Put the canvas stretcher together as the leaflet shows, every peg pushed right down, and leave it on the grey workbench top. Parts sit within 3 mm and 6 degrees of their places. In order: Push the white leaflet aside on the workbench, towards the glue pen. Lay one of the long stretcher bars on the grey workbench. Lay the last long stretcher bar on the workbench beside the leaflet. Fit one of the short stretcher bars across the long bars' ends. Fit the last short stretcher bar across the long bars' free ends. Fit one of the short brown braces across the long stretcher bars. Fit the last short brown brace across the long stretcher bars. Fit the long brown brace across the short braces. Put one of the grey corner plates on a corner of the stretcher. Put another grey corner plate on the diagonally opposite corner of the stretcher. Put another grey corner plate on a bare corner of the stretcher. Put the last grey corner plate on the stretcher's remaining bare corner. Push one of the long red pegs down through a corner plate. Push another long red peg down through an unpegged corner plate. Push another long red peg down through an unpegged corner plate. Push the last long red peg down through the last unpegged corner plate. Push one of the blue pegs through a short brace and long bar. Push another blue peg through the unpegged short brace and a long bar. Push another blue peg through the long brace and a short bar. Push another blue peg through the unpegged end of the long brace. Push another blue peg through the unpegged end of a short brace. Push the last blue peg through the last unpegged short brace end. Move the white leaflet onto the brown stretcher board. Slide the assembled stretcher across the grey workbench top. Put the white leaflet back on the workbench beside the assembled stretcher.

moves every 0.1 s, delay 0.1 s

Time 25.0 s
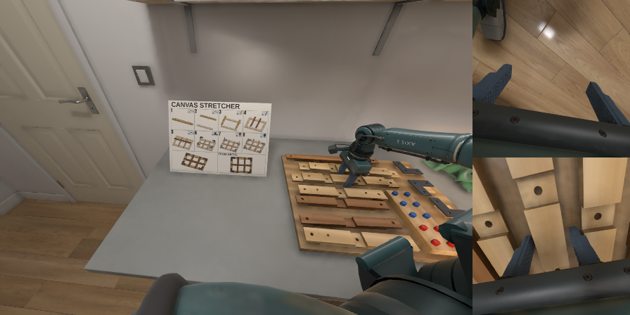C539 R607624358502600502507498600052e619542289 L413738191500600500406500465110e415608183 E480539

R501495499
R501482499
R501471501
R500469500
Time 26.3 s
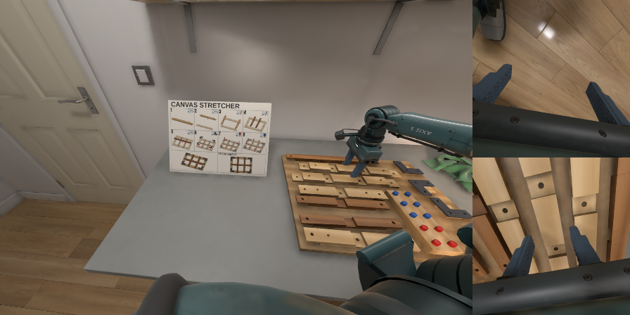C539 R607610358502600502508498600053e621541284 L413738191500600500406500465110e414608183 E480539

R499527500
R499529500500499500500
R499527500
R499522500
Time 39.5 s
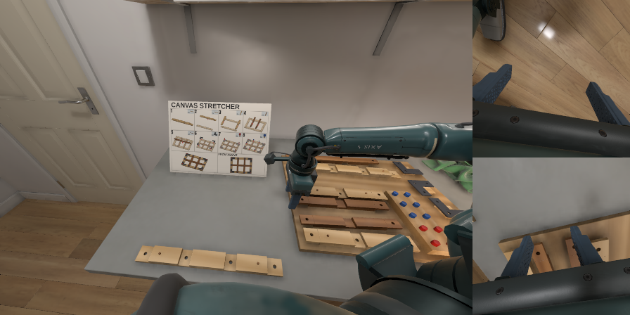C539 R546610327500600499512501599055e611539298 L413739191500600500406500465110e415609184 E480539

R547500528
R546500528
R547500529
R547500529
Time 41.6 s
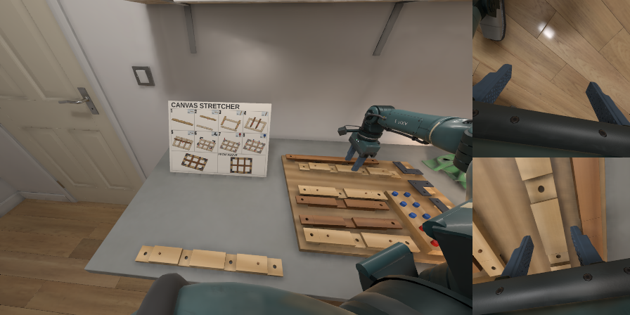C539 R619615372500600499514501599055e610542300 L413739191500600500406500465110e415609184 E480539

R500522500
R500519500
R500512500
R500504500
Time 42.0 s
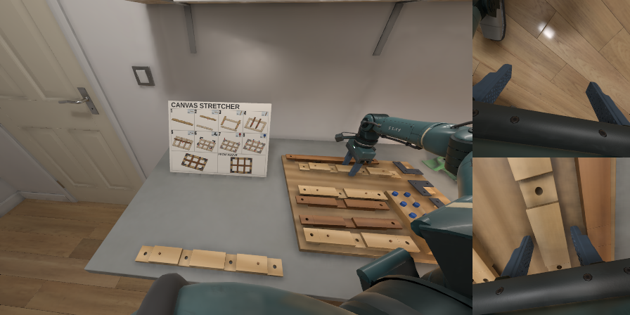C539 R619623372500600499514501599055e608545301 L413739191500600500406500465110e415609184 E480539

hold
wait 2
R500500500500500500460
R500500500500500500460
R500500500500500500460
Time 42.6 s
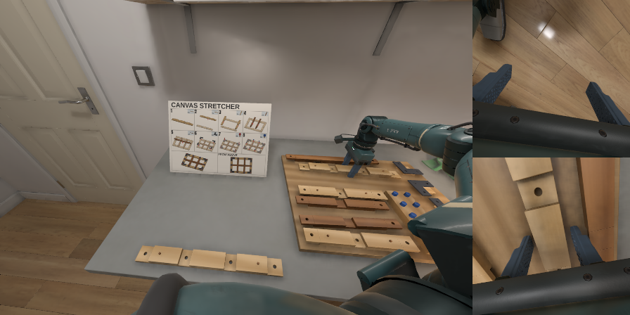C539 R619624372500600499514501599054e608545302 L413739191500600500406500465110e415609184 E480539

R500500500500500500460
R500500500500500500490
R500500500500500500490
R500498500500500500490
R500487500
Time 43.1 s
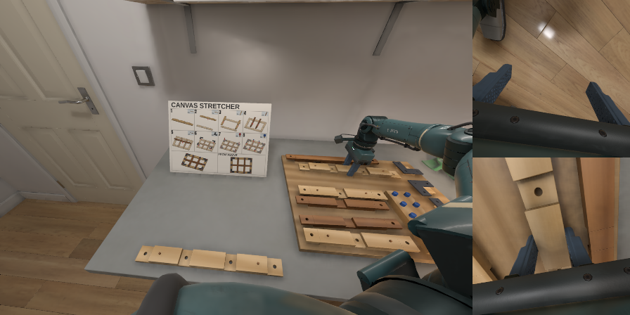C539 R619624372500600499514501599040e608545302 L413739191500600500406500465110e415609184 E480539

R497474498
R484470490
R470474481
R458485477
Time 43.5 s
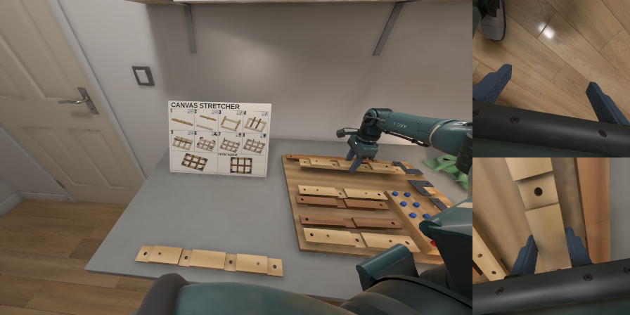C539 R616616370500600500514500599039e612542298 L413739191500600500406500465110e415609184 E480539

R452495477
R448499481
R447500486e497497504
R445500490e491494510
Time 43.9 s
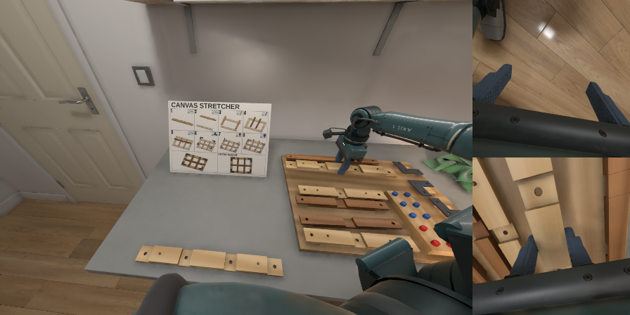C539 R597612361500600500514500599039e617541291 L413739191500600500406500465110e415609184 E480539

R445500493
R444500495
R444500496499499500500
R444500496498497500500
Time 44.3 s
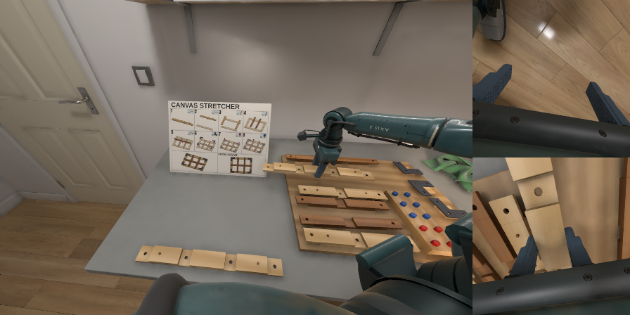C539 R573612358500600499514501599039e612539297 L413739191500600500406500465110e415609184 E480539

R445499496497496501500
R445500496e471495526
R445500496e469495525
R445499497e466496524
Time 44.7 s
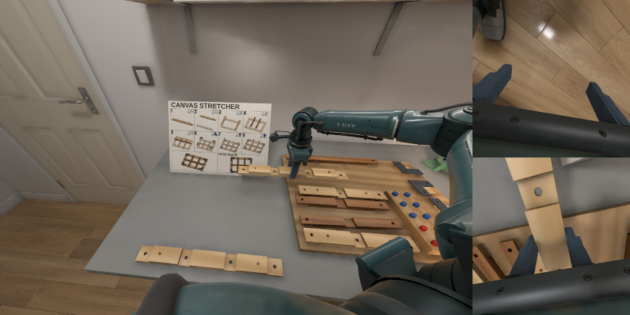C539 R549612356500600496510504599039e601538308 L413739191500600500406500465110e415609184 E480539

R445499497e465497522
R445499497
R445499497
R446500497
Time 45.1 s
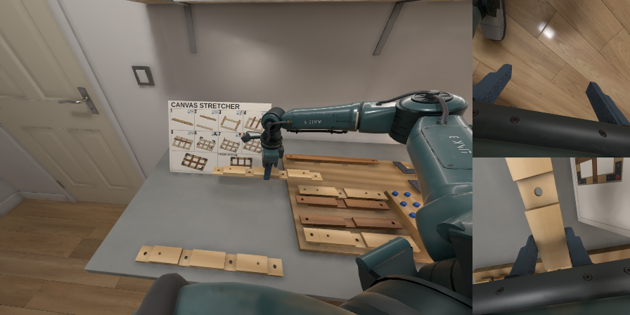C539 R526612355500600496510504599039e586536318 L413739191500600500406500465110e415609184 E480539

R445501497
R445504497
R448509497
R457518497e458509506
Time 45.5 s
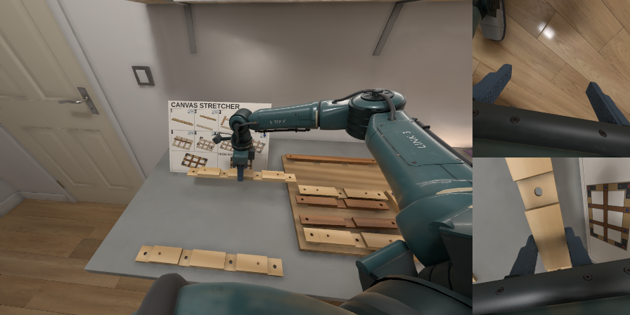C539 R502613354500600496510504599039e567538325 L413739191500600500406500465110e415609184 E480539

R468526498
R482527499
R494523500
R500513501
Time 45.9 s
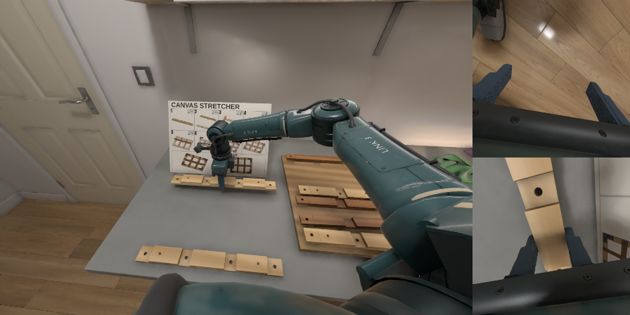C539 R488623353500600496510504599039e552543326 L413739191500600500406500465110e415609184 E480539

hold
hold
hold
R500503500502500500500
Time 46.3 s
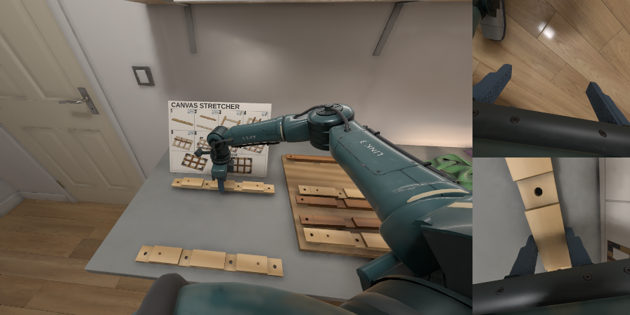C539 R487626353500600496510504599039e552545326 L413739191500600500406500465110e415609184 E480539

R500506500503500500500
R500507500
R500506500501500500500
R500504500
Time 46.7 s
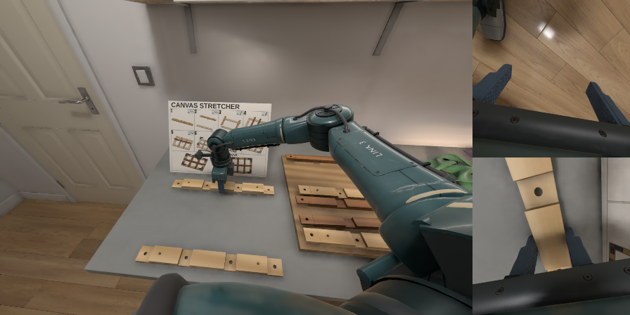C539 R487628353500600499510501599039e552546326 L413739191500600500406500465110e415609184 E480539

hold
hold
R500501500500500500510
hold
hold
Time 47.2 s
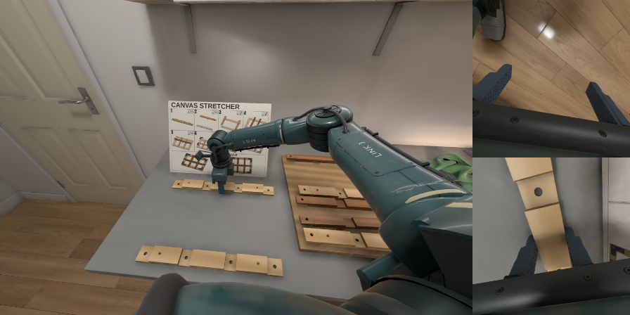C539 R487629353500600499510501599044e551546326 L413739191500600500406500465110e415609184 E480539

hold
R500493500
R500481500
R505470498
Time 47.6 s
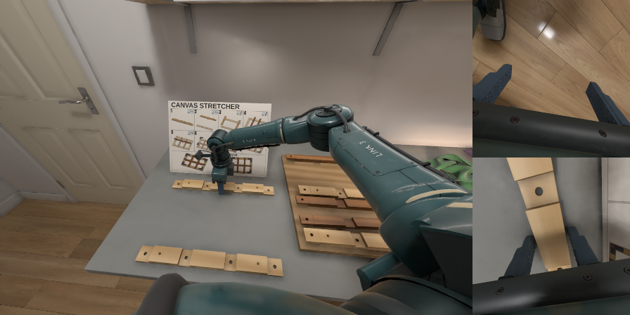C539 R487628353500600499510501600049e552546326 L413739191500600500406500465110e415609184 E480539

R515463495
R527466491
R538474486
R544486483
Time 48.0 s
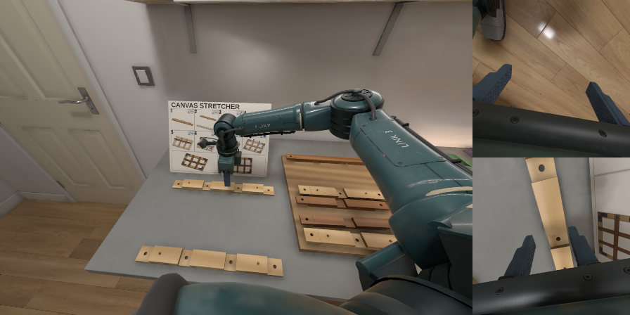C539 R495613350500600500510500600049e561538326 L413739191500600500406500465110e415609184 E480539

R548494482
R549498482e546495484
R549500482e546495480
R549500482
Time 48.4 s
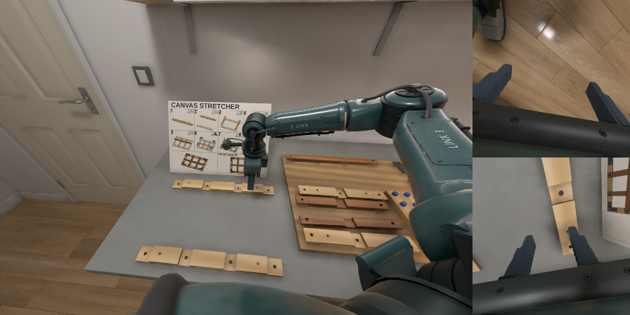C539 R516610342500600500510500599049e581534320 L413739191500600500406500465110e415609184 E480539

R550501482
R549500482
R548500482499500499500
R548500482
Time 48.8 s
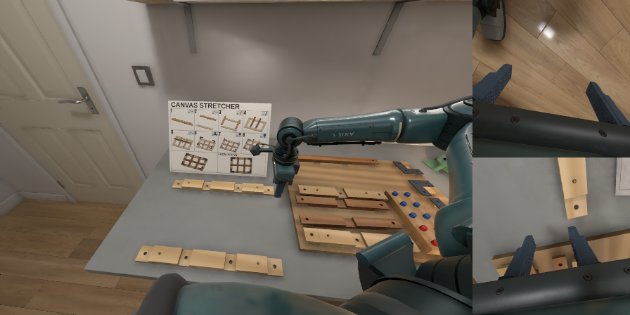C539 R537610334500600500510500599049e601535308 L413739191500600500406500465110e415609184 E480539

R549501482
R548500482
R548500482
R548500482
